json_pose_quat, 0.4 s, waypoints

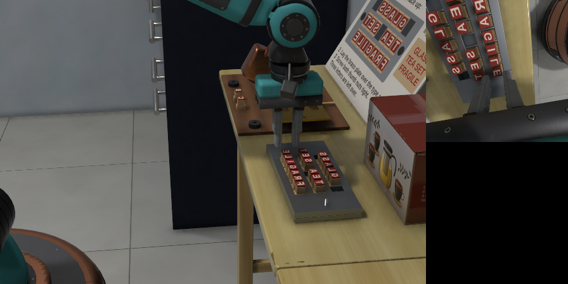R 659 56 58, 0 0 -100, -98 -19 0, 21. Camera 613 -1014 606, -7 88 -46, 100 7 -2
{"arm": {"position": [0.659, 0.056, 0.058], "rotation": [0.000, 0.771, -0.637, -0.001], "gripper": 0.021}}

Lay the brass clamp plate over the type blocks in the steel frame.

{"arm": {"position": [0.668, 0.160, 0.088], "rotation": [0.008, 0.769, -0.639, 0.010], "gripper": 0.059}}
